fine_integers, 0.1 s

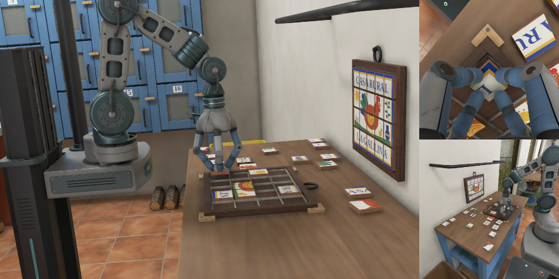R 386 -110 873, 0 0 -100, 100 0 0, 30, tips 0 -24 157, 25 0 157, 0 24 157, -24 0 157. Base. Camera 354 -1337 1224, 1 97 -22, 100 -3 -8
38645,-10980,87278,22153,22210,37,2968,0,-2448,15667,2462,0,15733,0,2420,15745,-2395,0,15730,0,0,0

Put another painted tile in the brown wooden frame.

38464,-11093,87271,22322,22186,-71,1512,0,-1262,15100,485,0,14816,0,547,14800,-516,0,14797,-3,-1,-2
